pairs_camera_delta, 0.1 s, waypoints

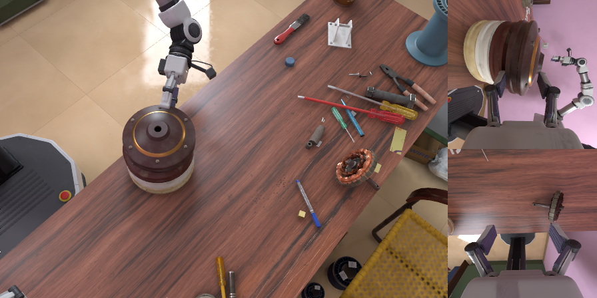R -395 306 680, -6 46 89, -67 64 -38, 96. L -149 -108 1026, -21 96 -19, 0 -19 -98, 60. Camera 1006, 6 -46 -89

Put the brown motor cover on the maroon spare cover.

R: position x=+0 y=+0 z=+0 rotation rx=+0.0 ry=+0.1 rz=+0.0 | L: position x=-2 y=-3 z=+2 rotation rx=-0.3 ry=+0.0 rz=+0.0 grip=-1
